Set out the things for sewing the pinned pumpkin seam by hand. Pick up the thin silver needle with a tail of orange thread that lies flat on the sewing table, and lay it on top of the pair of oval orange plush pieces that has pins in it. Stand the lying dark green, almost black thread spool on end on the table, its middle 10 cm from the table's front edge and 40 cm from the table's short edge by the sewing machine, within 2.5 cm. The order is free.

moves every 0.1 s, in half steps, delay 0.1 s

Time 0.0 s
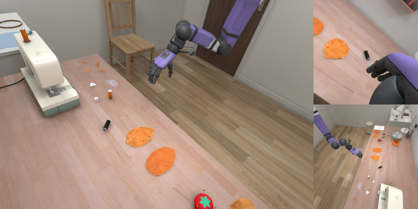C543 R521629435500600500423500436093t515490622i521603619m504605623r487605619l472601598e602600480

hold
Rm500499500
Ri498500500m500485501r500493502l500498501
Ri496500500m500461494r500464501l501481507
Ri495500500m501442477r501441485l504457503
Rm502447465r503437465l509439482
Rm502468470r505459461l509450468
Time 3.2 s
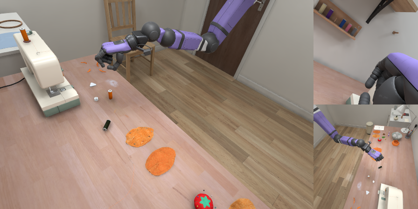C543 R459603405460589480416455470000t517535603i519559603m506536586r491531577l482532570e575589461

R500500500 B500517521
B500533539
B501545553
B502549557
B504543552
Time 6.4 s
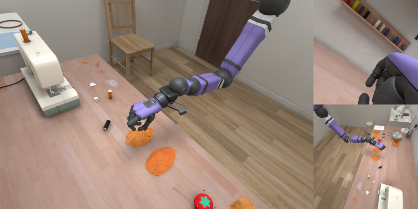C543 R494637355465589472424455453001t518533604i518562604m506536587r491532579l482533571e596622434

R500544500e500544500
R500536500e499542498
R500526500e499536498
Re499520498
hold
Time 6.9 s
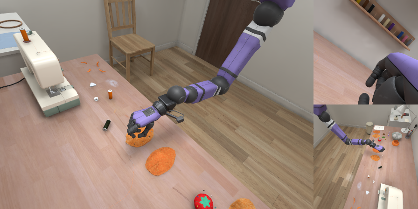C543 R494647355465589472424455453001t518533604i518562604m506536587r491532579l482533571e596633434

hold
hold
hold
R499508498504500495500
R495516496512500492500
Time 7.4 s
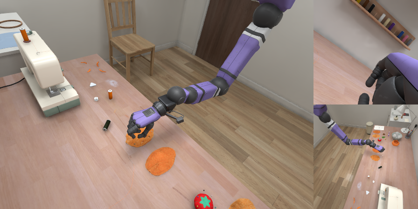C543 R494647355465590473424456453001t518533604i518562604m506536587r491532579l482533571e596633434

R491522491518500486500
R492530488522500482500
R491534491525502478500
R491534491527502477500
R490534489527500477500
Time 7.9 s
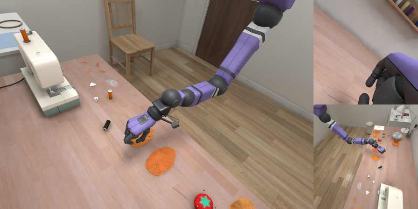C543 R493655354479597490418477447001t518533604i518562604m506536587r491532579l482533571e590628427

R492534488526500480500
R491534491526500480500
R493532490524500481500
R493524490519500484500
R497516495514500488500
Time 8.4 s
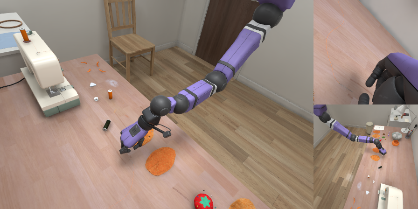C543 R491664352497599512417504445001t518533604i518562604m506536587r491532579l482533571e580614415

R497508499
hold
hold
R500500500
R501504497
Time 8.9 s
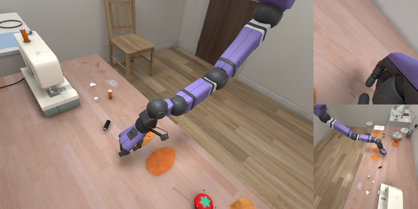C543 R491665352501599516417510445001t518533604i518562604m506536587r491532579l482533571e576608411

R503520489
R504536482
R504544482
R503544487
R502536495
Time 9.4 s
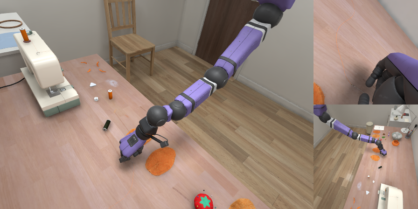C543 R492673349501599516417510445001t518533604i518562604m506536587r491532579l482533571e576605410

R501526497
R500514500
Ri500502502
Ri499503503
Ri499504504
hold
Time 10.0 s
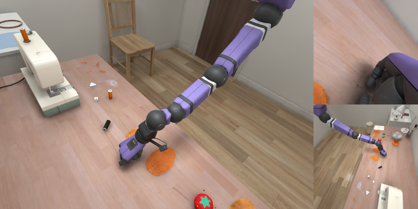C543 R491676348500599515417509445000t518533604i519560602m506536587r491532579l482533571e574603409

R505510502i499505505
R505512502i499506505
Ri498507505
Ri498509506
hold
Ri498510506
Rt500504501i499501504
Rt500505500i500498501
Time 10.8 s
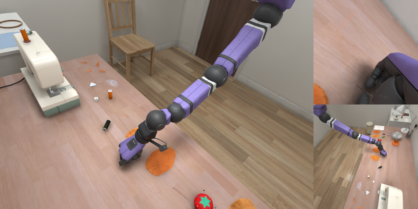C543 R491676348500599515417508445000t518533604i519559602m506536587r491532579l482533571e574603409

Ri500497501
Rt500504500i501496500
Rt500503500
Ri500498500
Rt500502501i500499501
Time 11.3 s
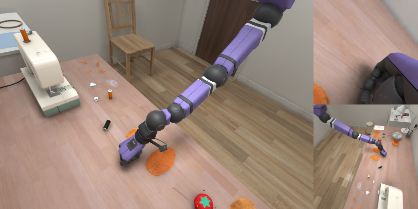C543 R491677347500599515417509445000t517539603i520553602m506536587r491532579l482533571e574602408

Rt500502501
Rt500503501
Rt501501499i500498499
Rt501507495i501492495m500499497r500499496l501499497
Rt503513491i503487491m500498496l501499496
Rt503515490i503487490m500498496r500499496l502499496
Rt503515490i503487490m500498496r500499496l502499496
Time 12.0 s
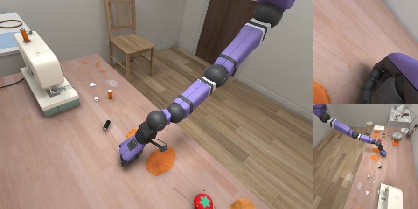C543 R491677348500599515417509445000t517541602i521551601m506535584r492531576l482532567e574602408

Rt503516490m500498496r500499496l502500496
Rm500499496r500499496l501499496
Rm500499496r500499496l501499496
Rm500499496r500499496l500499496
R504510503m500499496r500499496
R505512504m500499496r500499496l500500498
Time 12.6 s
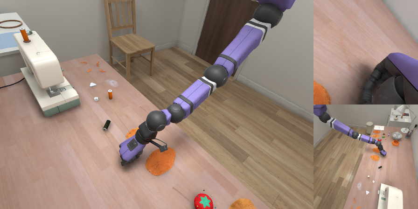C543 R491677348500599515417509445000t517542602i520551601m506533578r492529570l484530561e574602408

Rm500499496r500499496l500501498
R505512504m500500496r500500496
Rr500500496
Rm500501497
Ri500495500r500500497l501500500
Ri501492493
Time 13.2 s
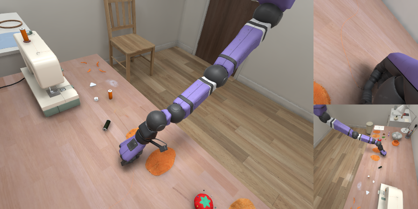C543 R491677347500599515417509445000t517542602i520550601m507532571r492529565l483531557e574602408

hold
hold
Ri500492493
Rt503513492
hold
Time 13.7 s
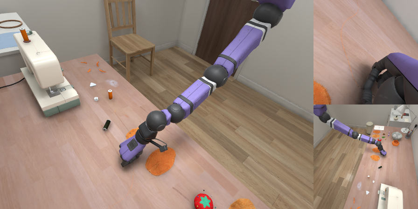C543 R491677348500599515417509445000t517542601i521551600m507533570r492528564l483531556e574602408

hold
hold
hold
hold
hold
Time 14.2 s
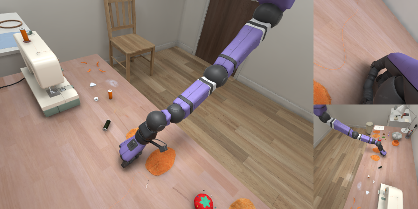C543 R491677348500599515417509445000t516544600i522551599m507533570r492528564l483531556e574602408

hold
hold
hold
hold
hold
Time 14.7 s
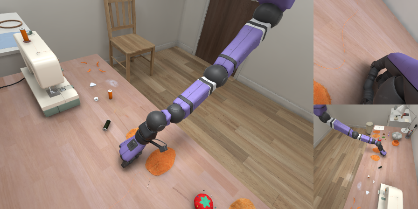C543 R491677348500599515417509445000t516544600i522551599m507533570r492528564l483531556e574602408

hold
hold
hold
hold
hold
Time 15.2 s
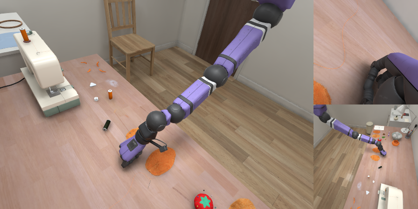C543 R491677348500599515417509445000t516544600i522551599m507533570r492528564l483531556e574602408

hold
hold
hold
R504488503t503504499i500496497m500501508r499501506l500500508
R507468501500502500500t501488505i497512505m500504517r499503514l499502514
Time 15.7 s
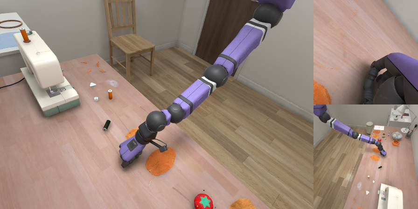C543 R491677348500599515417509445000t516544600i522551599m507533570r492528564l483531556e574602408

R519454488489504506500i498513505
R534452478480506510500t501489504m500501505
R548458475475510513500t500495500m499501503
R551458469470510516500i499501500
R552460466468510517500l500500501
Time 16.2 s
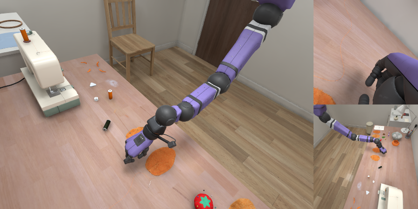C543 R497667344495600504414498449002t517532605i519564605m507535584r491532578l482533570e584615413

R551466469470512516500
R542470472475510513500
R529478478482506509500t501500500
R515488490490504507500
hold
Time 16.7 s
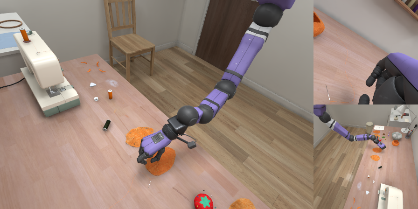C543 R508658336482597482412476459003t517532604i518564605m506536587r491532579l482532570e596626417

Rt500501500
R500500500
hold
R502508499e498510501
R500524500e498524501
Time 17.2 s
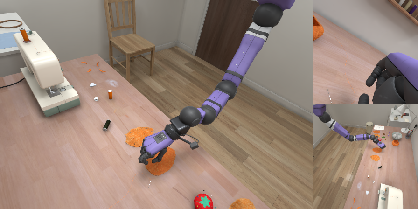C543 R509658335480596480412474460002t518533604i518564605m506536587r491532579l482532570e598627418

R500540500e499538503
R500546500e499544503
R500544500e498546501
R500532500e498536501
hold
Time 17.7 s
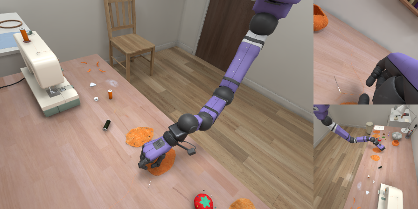C543 R509668335480596480412474460002t518533604i518564605m506536587r491532579l482532570e598636418

hold
hold
hold
hold
R500502496505496497500
R499504489509490495500
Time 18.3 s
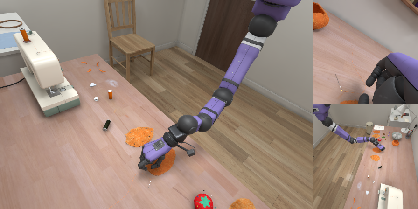C543 R509669335480596480412474460002t518533604i518564605m506536587r491532579l482532570e598638418

R498504483512488494500
R500506482517486494500
R500504482517486494500
R500504482517486494500
R500504482516486492500
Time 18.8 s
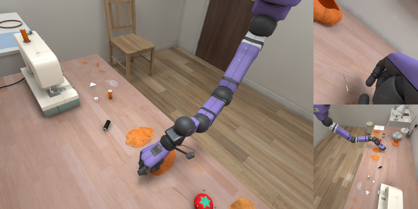C543 R509670332487599490416484448002t518533604i518564605m506536587r491532579l482532570e593633413

R499504480516486492500
R499504480517486494500
R500506482517486494500
R502506481517484494500
R500506482516486492500
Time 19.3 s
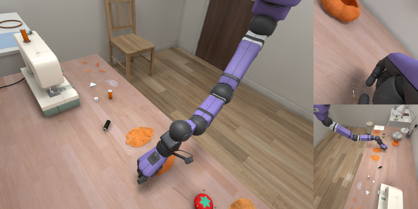C543 R509672327494600504423498437002t518533604i518564605m506536587r491532579l482532570e587623406

R498508483516488492500
R499512485513488495500
R500516491508492498500
R504520498
hold
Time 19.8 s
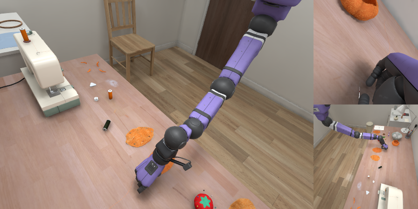C543 R509675324498599516430510429002t518533604i518564605m506536587r491532579l482532570e582610399

hold
R501504502i500500501
hold
R503504501
R509504500i499500501
R517504498
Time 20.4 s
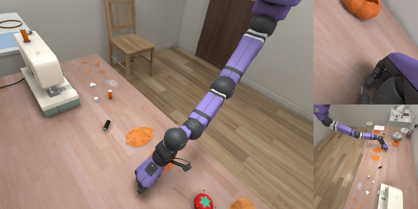C543 R509676324498599516430510429002t517533604i519563604m506536587r491532579l482532570e582610399

R522504495
R523504497
R522504500i500500501
R519504502
R513504503
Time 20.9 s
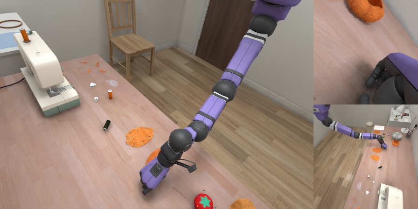C543 R514676323497599516430510429001t517533604i518563604m506536587r491532579l482532570e585614399

hold
hold
hold
R511504503
R517504507
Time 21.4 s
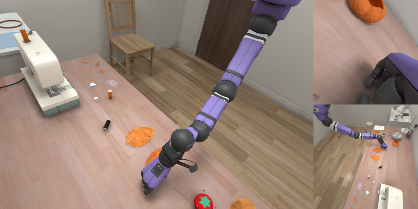C543 R515676323498599516430510429001t517533604i518563605m506536587r491532579l482532570e586615399

R521504510
R520504508
R516504510
R514500509
R505486506501504497500
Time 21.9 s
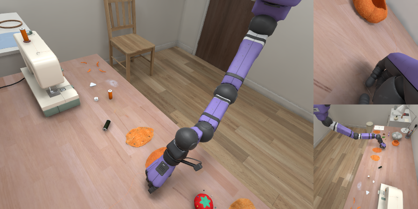C543 R519675325497599516430510429001t517533604i518563605m506536587r491532579l482532570e589620401

R497470504500508500500i499499501
R488458504500518500500i499500500
R489462510500526500500i500501499
R491468509500524500500i500501499
R493478508501516502500
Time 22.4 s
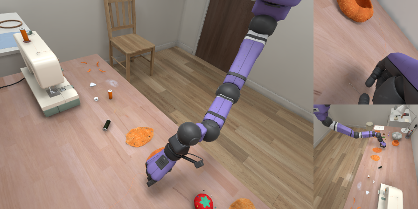C543 R518668327500599516421510439002t517533604i518563605m506536587r491532579l482532570e590617398

R496488505501508502500
hold
hold
R503510496500506500500
R503522492500512500500
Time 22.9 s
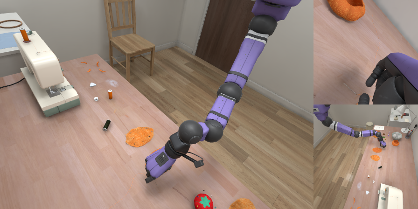C543 R517666327500599516418509444002t517533604i518563605m506536587r491532579l482532570e590615396

R505532488500516500500
R505534488500518500500
R503534492500514500500
R502530495
R500526500500502500500
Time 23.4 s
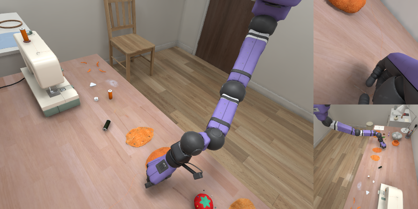C543 R518674325503599516411510455002t517533604i518563605m506536587r491532579l482532570e590610392

R500520500
R500512500
hold
Ri499503503
Ri499504503
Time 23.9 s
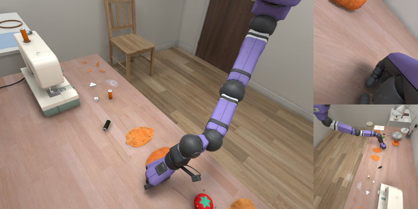C543 R518676325502599515411509456000t517533604i519561602m506536587r491532579l482532570e590609392

Rt500504500i500500502
Rt500505500i500498501
hold
Rt500503500i500498501
Rt500502500i500498501
Rt500502500i500498501
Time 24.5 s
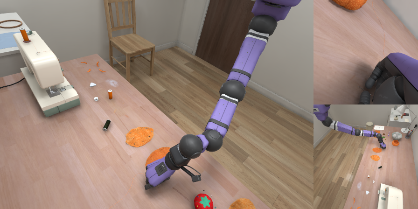C543 R518676324502599515411509456000t517538604i519558602m506536587r491532579l482532570e590609392

Rt500502500i500498501
Rt500502500i500498500
Rt500502500i500498500
Rt500502500i500498500
Rt500502501i500498501
hold
Rt500502501
Rt501501499i501497499m500500499r500500499
Rt502508494i502492494m501499496r500499496l501499497
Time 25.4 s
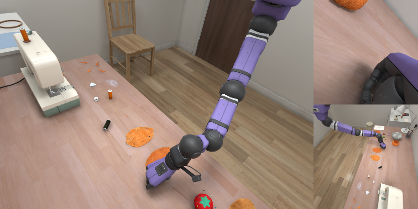C543 R518676324503599515411509456000t517542604i520554602m506536587r491532579l482532570e590609392

Rt503514489i503487490m501498496
Rt503516489i503486490m501498496r500499496l502499496
Rt503515490i503487491m500498496r500499496l502500496
R501504502m500498496r500499496l502500496
Rm500499496r500499496l501499496
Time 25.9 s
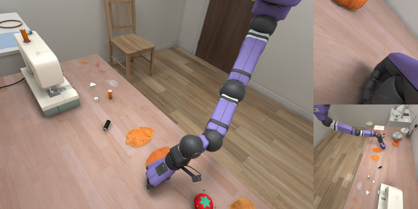C543 R518677325503599515411509456000t517543602i520551601m507534582r491531575l483531566e590609392

Ri503487490m500499496r500499496l501499496
Rm500499496r500499496l500499496
R501506502m500499496r500499496
R501508502m500499496r500499496l500500498
Rm500499496r500500496l500501498
Rr500500496
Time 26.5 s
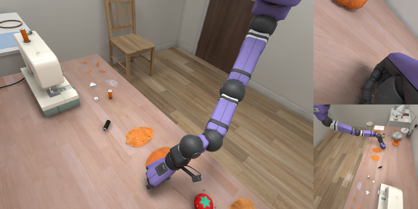C543 R518677324503599515411509456000t517542602i520551601m507532574r492528568l483530558e590609392

Rm500500497r500500496
hold
Ri501495500r500500497
Ri501492493
hold
R502510504i499492493
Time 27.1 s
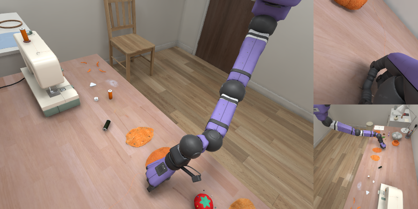C543 R518677324503599515411509456000t517543602i522552602m507532571r492529564l483531557e590609392

Ri499492493
Rt503513491i499492493
hold
R502506504
Ri499492493
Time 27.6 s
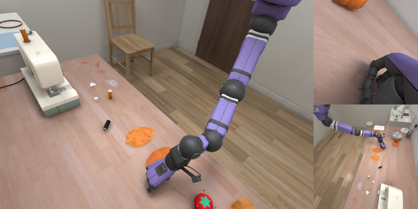C543 R518677324503599515411509456000t516545600i522552600m507532571r492529564l483531557e590609392

hold
Ri499492493
Ri499493494
hold
hold
